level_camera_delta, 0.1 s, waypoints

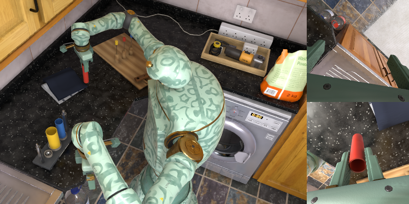R -241 1027 1111, 1 100 1, -53 0 85, 25. L -126 960 524, 0 100 0, 15 0 -99, 110. Base. Camera 1256, 7 75 66, 100 -9 0

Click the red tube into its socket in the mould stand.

R491486447499501501476 L501500500 B500500500
